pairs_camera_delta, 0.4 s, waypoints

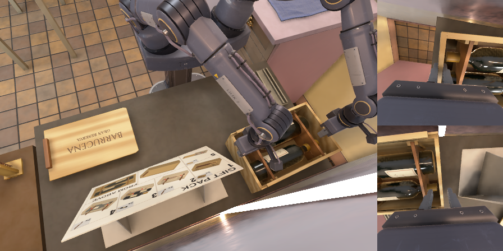R 190 83 718, -4 40 92, -91 36 -19, 36. L 500 28 807, -4 40 91, -91 36 -20, 10. Base. Camera 1625, 4 -40 -92

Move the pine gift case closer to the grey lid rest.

R: position x=-4 y=+19 z=+39 rotation rx=+0.0 ry=+0.0 rz=-0.1 | L: position x=+3 y=-1 z=+0 rotation rx=-0.4 ry=+0.3 rz=+0.1 grip=-9 | base forward=+0 left=+0 turn_left=+0.0
